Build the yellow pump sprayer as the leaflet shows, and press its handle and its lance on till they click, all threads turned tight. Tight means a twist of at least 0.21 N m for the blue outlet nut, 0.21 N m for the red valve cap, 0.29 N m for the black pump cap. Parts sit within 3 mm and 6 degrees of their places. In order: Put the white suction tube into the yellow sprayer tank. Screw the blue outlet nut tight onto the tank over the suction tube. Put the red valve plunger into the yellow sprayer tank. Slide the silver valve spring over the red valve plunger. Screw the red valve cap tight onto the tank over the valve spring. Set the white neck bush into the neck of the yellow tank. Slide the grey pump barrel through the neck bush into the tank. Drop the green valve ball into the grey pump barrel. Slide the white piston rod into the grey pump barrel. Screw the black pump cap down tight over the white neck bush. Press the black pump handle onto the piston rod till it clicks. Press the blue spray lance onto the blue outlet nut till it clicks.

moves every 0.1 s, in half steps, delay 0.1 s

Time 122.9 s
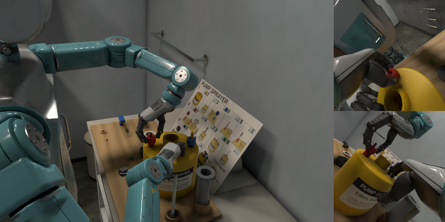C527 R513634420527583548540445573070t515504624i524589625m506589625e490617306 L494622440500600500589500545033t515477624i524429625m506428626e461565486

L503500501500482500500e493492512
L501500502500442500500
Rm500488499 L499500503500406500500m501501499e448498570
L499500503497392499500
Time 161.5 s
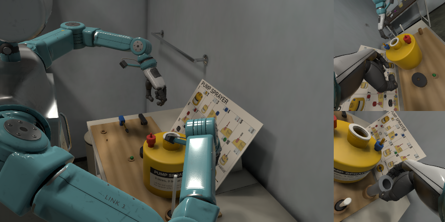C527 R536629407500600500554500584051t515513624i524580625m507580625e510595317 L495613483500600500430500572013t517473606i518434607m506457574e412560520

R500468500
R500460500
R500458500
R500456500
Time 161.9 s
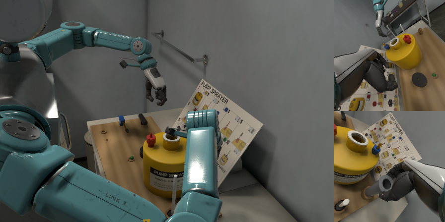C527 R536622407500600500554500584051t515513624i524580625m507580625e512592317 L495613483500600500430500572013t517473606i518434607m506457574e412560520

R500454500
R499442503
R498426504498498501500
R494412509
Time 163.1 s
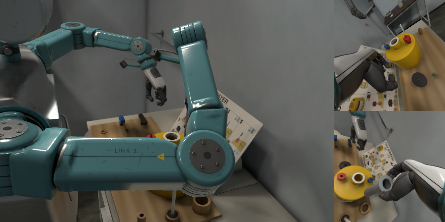C527 R523579425500600500549500587051t515513624i524580625m507580625e519569342 L495613483500600500430500572013t517473606i518434607m506457574e412560521

R445492573502494499500
R459510554t502514498
R479524526
R493524507
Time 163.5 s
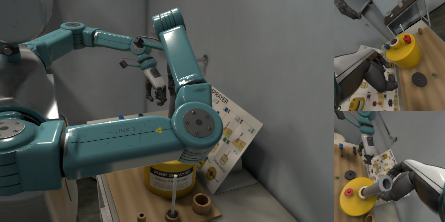C527 R511578441500600500546500589051t515513624i524580625m507580625e516566357 L495613483500600500430500572013t517473606i518434607m506457574e412560521

hold
R500502500
hold
hold
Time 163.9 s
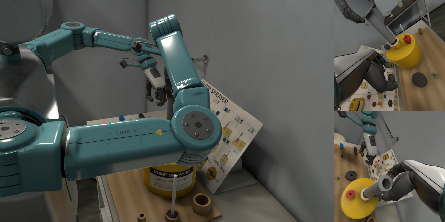C527 R511580441500600500546500589051t516513624i524580625m507580625e516567357 L495613483500600500430500572013t517473606i518434607m506457574e412560521

hold
R501506497
R502512496
R502514496
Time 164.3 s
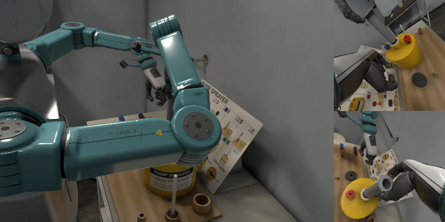C527 R511581441500600500546500589051t516513624i524580625m507580625e516568357 L495613483500600500430500572013t517473606i518434607m506457574e412561521

R501514497
R500512500
R500510500t500514498
R500506500
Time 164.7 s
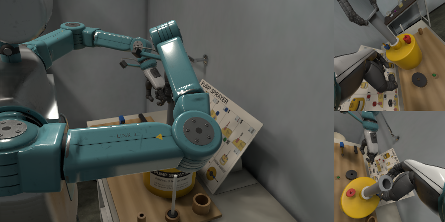C527 R511584440500600500546500589051t516513624i524580625m507580625e516570356 L495613483500600500430500572013t517473606i518434607m506457574e412561521

hold
hold
R500520500 L492510496e496496501
R498542501 L483526489
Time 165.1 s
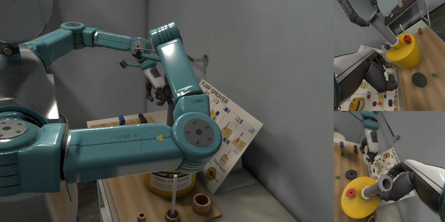C527 R511584440500600500546500589051t516513624i524580625m507580625e516570356 L495613483500600500430500572013t517473606i518434607m506457574e412561521

R498554501 L473550482
R500556500 L467572476
R500558500497500499500 L463584474
R498558501 L461586473
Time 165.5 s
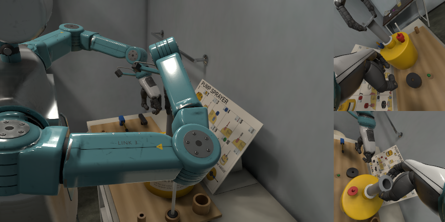C527 R511596440500600500546500589051t516513624i524580625m507580625e516578353 L489626479500600500430500572013t517473606i518434607m506457574e408565521

R498560501 L461586473e491522501
R498558501e497528488 L462586475
R498558501e497526488 L463586474
R498556501 L463586474
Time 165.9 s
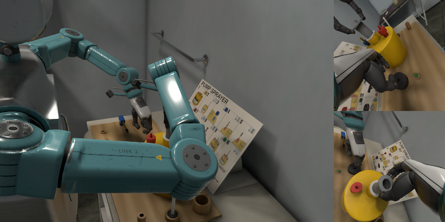C527 R511609441500600499546501589051t516513624i524580625m507580625e515585351 L481644473500600500430500572013t517473606i518434607m506457574e407570521

R500544500 L466576477
R500532500 L473564482
R500522500 L485548488
R500516500 L495532496
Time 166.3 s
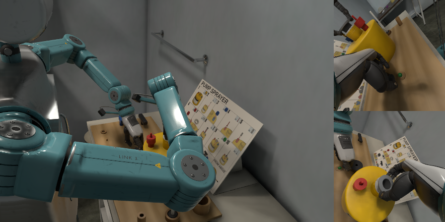C527 R511618441500600499546501589051t516513624i524580625m507580625e514588350 L475659469500600500430500572013t517473606i518434607m506457574e407575521

R500510500 L498516501
R500504500 L498506501
hold
hold
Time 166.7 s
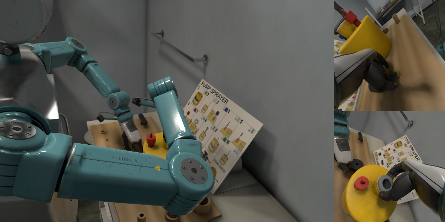C527 R511620441500600499546501589051t516514624i524580625m507580625e514590350 L474663468500600500430500572013t517473606i518434607m506457574e408577521

Rt500511499i499494499m500494498
Rt500505500i500498500m500497500
Rt500499500i500501500m500501500
Rt500499500
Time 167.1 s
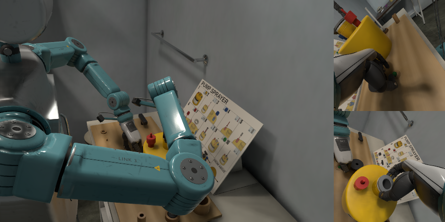C527 R511620441500600499546501589052t516513624i524580625m507580625e514590350 L474663468500600500430500572013t517473606i518434607m506457574e408577521

Rt500499500i500502500m500502500
Rt500498500i500502500m500502500
Rt500496500i500505500m500505500
Rt500495500
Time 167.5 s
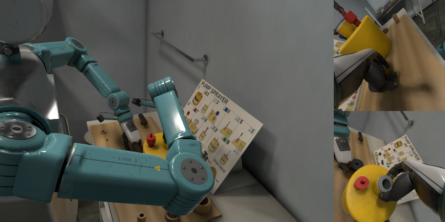C527 R511620441500600499546501589056t516511624i524582625m507582626e514590350 L474663468500600500430500572013t517473606i518434607m506457574e408577521

Rt500497500
hold
hold
hold
R500482500 L503514501
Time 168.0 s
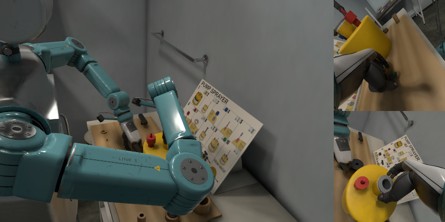C527 R511620441500600499546501589064t515507624i524586625m507586626e514590350 L474663468500600500430500572013t517473606i518434607m506457574e408577521

R500466500 L504526499
R500464500499500498500 L503528501
R500470500 L500524500
R500482500 L500516500
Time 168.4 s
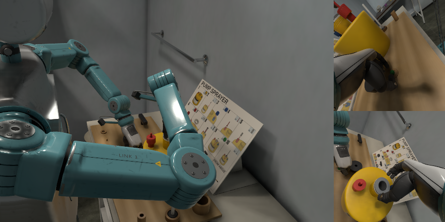C527 R511613441501600499546501589064t515507624i524586625m507586626e515586351 L475668468500600500430500572013t517473606i518434607m506457574e411580520

hold
hold
Lt501498500i500502500
Lt501496500i500505500
Lt501496500
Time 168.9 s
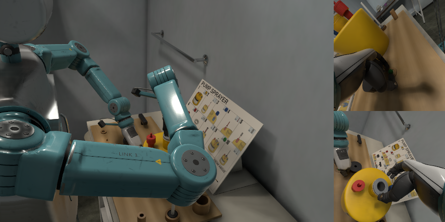C527 R511612441501600499546501589064t515507624i524586625m507586626e515586351 L475669468500600500431500572010t517472606i518435608m506457574e411580520

Lt500496500i500505500
Li501505500
Lt500498500i501505500
Lt500503500i501505500
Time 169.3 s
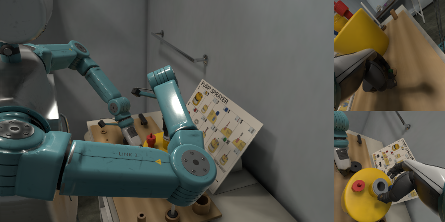C527 R511612441501600499546501589064t515507624i524586625m507586626e515586351 L475669468500600500430500572004t517468606i518441608m506457574e411580520

Lt500501500i500501500
Lt500498499i500501499m500500498
Lm500500497
Lt500496499i500502499m500500497
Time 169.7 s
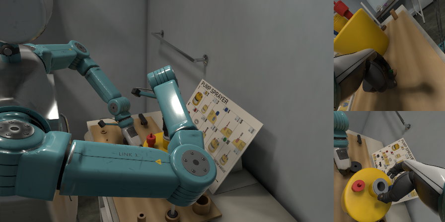C527 R511612441501600499546501589064t515507624i524586625m507586626e515586351 L475669468500600500430500572004t517468606i519442608m506457573e411580520

Li500503499m500500497
Lm500500497
Lm500500497
Lm500500497
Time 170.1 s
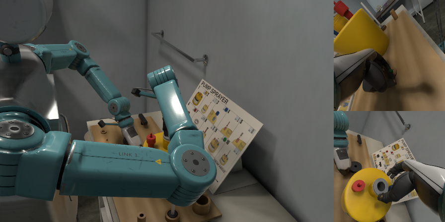C527 R511612441501600499546501589064t515507624i524586625m507586626e515586351 L475669468500600500430500572002t517467606i518442608m506457569e411580520

hold
Rt500498500i499503500m499495498 L500500500
Rt499492501i496510501m498481490
Rt500485500i494515500m499462470
Rt500484499i494514499m500464455
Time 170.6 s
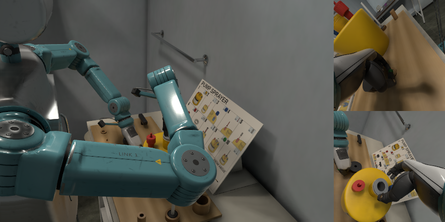C527 R511612441501600499546501589065t515505625i523590626m506579623e515586351 L475669468500600500430500572002t517467606i518442608m506457567e411580520

Rt500488498i494510498m502478461
hold
Ri498502499m500499492
hold
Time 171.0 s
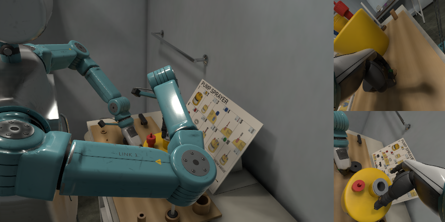C527 R511612441501600499546501589071t515488623i515605624m506544576e515586351 L475669468500600500430500572002t517467606i518442608m506457567e411580520

hold
hold
R501494483t500502501i500492502 L500482500500498500500
R502488460t500507502i500487502 L500460500500494500500
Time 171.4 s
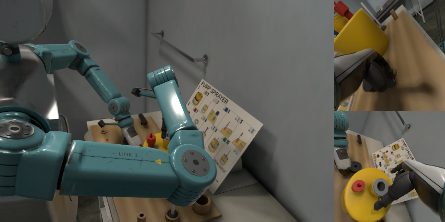C527 R511612440501600499546501589071t515488623i515604624m506544575e515585350 L475668468500600500430500571002t517467606i518442608m506457567e410580520

R506490433501502502500t500511501i500484501 L502434499500486500500e471472510
R507494413501506502500t500512501i500488500 L502414499500478500500e467470508
R507498402500508500500t500510500i500489500 L508404494500472500500e469466508
R507500399500508500500i500488500 L517400489500468500500
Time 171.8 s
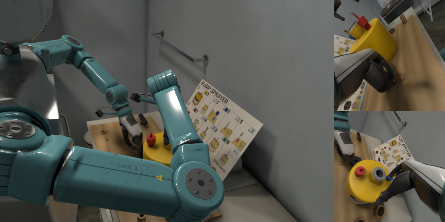C527 R512610425501600500548500587051t515500626i515588625m506544575e516586339 L475653468500600500422500563002t517467606i518442608m506457567e405575521

R507506399501508502500t500504498i500488500 L529402478500462500500
R507514402499508503500t500508500i500488500 L539408469500456500500
R506528419498506501500t500511500i500493500e476500410 L551418461500452500500
R504538442t500512500i500495500 L561428455498448501500
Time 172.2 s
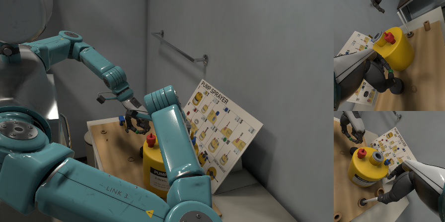C527 R513612404500600500553500584036t515507625i515574626m506543574e513587317 L482633463500600501407500537002t517467606i518442608m506457567e406570522

R503540469t500510500i500496500 L569438449498448501500
R502532489t500510500 L573444447500448500500
R502518499t500502500i500498500 L574450446502446499500e625474438
Rt500503499i500494499m500500498 L573458447500444500500e619472426
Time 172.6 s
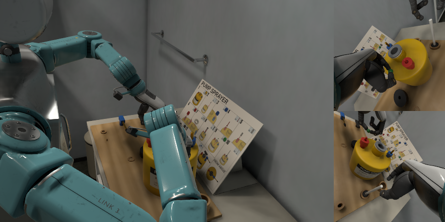C527 R514620398500600500554500584022t515520625i515570626m506543574e509589307 L497620452500600500400500499002t517467606i518442608m506457567e429567515

Rt500502500i500499500m501500500 L566472451500448500500e602482422
Rt500505500 L554492459502456499500e579494431
R498500501m500500501 L534512475501472497500
Rt500503499i500497499 L514526488499486498500
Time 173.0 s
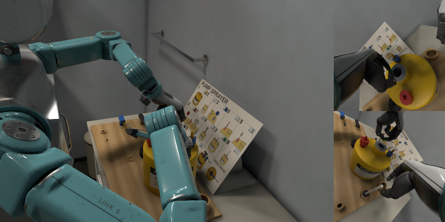C527 R514620398500600500554500584017t515524624i516568626m507543574e509589307 L510616442500600500407500463002t517467606i518442608m506457567e452563498

R498500501t500502500i499500500 L503520498
Rt500501500
Ri500502500 L500502500
hold
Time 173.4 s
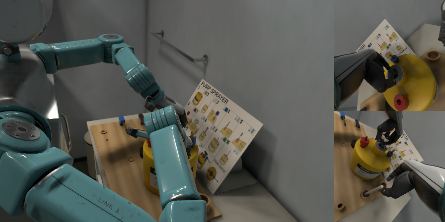C527 R514620398500600500554500584015t515525624i515568626m506543574e509589307 L511618441500600500408500461002t517467606i518442608m506457567e453565497

hold
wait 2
L498504501
L497510502
L497514502
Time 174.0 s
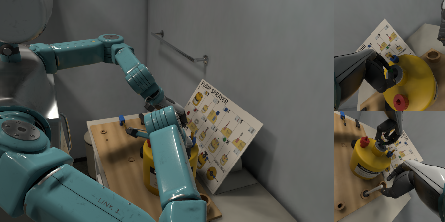C527 R514620398500600500554500584016t515525624i516568625m506543574e509589307 L511619442500600500408500461002t517467606i518442608m506457567e453566497

L499512503
hold
L500502500
hold
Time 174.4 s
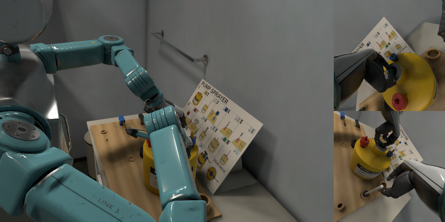C527 R514620398500600500554500584016t515525624i516568625m506543574e509589307 L510621442500600500408500461002t517467606i518442608m506457567e453567497

hold
Lt500499500i500502499
Lt499500500i500501500
Lt500501500i500499500
Lt500502500i500498500
Lt501503500i500497500
